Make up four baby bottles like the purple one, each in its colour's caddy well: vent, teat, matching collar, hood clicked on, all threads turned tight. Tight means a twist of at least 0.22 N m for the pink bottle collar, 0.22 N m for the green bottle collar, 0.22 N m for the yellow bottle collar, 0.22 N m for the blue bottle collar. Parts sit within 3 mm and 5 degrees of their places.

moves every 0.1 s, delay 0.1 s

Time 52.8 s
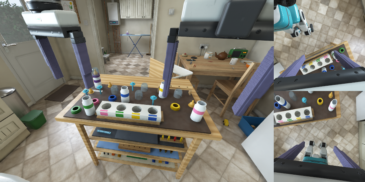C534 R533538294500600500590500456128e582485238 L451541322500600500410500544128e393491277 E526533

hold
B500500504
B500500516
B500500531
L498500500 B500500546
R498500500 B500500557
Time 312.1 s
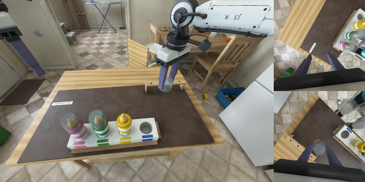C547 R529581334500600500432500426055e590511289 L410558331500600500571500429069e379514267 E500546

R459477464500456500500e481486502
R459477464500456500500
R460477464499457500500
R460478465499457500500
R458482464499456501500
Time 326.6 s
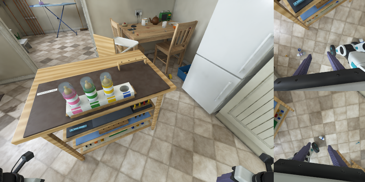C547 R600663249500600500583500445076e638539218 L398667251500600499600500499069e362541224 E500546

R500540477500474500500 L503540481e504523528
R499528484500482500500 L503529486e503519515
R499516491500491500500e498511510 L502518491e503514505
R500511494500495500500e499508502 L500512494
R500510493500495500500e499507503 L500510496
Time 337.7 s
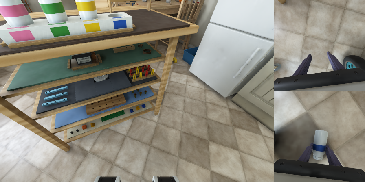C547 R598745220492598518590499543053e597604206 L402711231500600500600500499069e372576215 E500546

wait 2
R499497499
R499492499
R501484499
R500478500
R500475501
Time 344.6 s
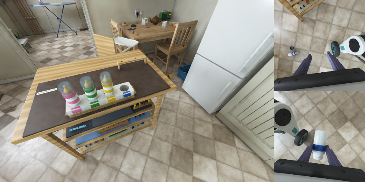C547 R599727220493599514598504521053e610588192 L402711231500600500600500499069e373576215 E500546

R504494499490543503500
R503493501492544502500
R503493503493543501500
R503492505494542501500
R502491508496541500500
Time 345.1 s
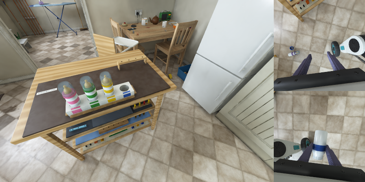C547 R600724220496600504586506449053e607588187 L402711231500600500600500499069e373576215 E500546

R502491509497539499500e478507485
R503491511497538499500e476509487
R502491512498537499500
R502491514499535498500
R502491515499534498500
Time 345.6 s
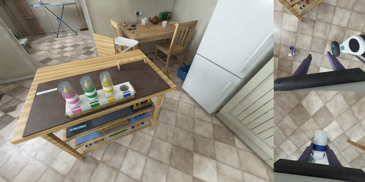C547 R602718227498600500523500403053e594592180 L402711231500600500600500499069e373576215 E500546

R501490516500533499500
R501490516500531499500e478510499
R501490519501531499500e476512501
R500489524503531499500e476512503
R499488530506530500500e477512504
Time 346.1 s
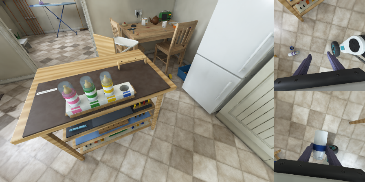C547 R602713235500600501469501405053e585597180 L402711231500600500600500499069e373576215 E500546

R499488536508531501500e476512507
R498487541511531502500e475512510
R496485546513530504500e474512511
R496482549514529506500e474512513
R496479551515528507500
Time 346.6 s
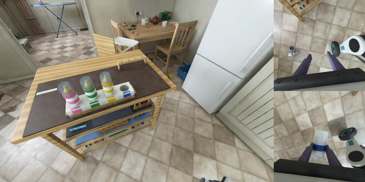C547 R601705260500597523418513444053e569605186 L402711231500600500600500499069e373576215 E500546

R496476552516526508500
R495474553517524508500
R495471552517521509500
R495469550516517509500e492505510
R495466547516514509500e498503507
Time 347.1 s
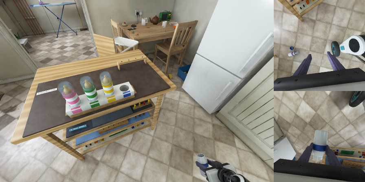C547 R599692285500588548402509484053e560609192 L402711231500600500600500499069e373576215 E500546

R495465543515511508500e504501503
R495465538514507505500e504501502
R495465535513503503500
R495464531512501502500
R495464528511500501500
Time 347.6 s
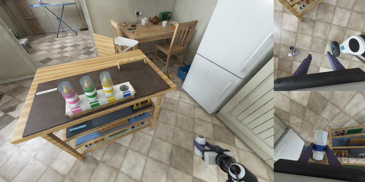C547 R596672307500572569400500500053e560610195 L402711231500600500600500499069e373576215 E500546

R495464526510500500500
R495462526510500500500
R495460525510500500500
R495459523510500500500
R495459521510500500500e500501505
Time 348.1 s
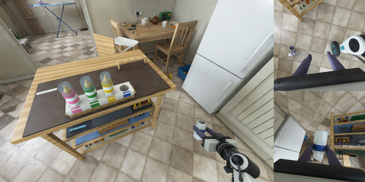C547 R594649322500557582400500500053e559611200 L402711231500600500600500499069e372576215 E500546

R494458521510500500500e501501506
R494456520509500500500e499502509
R494455518509500500500e497503511
R494454517509500500500e499503510
R493454516509500500500e504503510
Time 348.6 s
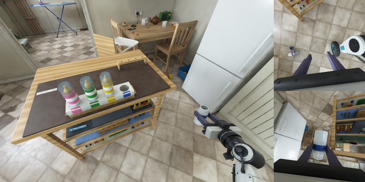C547 R590626333501542591400500501053e559613205 L402711231500600500600500499069e373576215 E500546

R493453515509500500500e503503512
R493453513508500500500
R493453512508500500500
R493454511508500500500
R493458509507500500500
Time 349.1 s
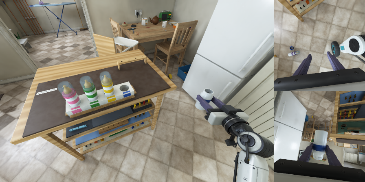C547 R587600340501528596400500501053e558614213 L402711231500600500600500499069e372576215 E500546

R494463507506500500500
R496471506505500500500
R497477504503500500500e507500510
R498485502502500500500e508500505
R499491501
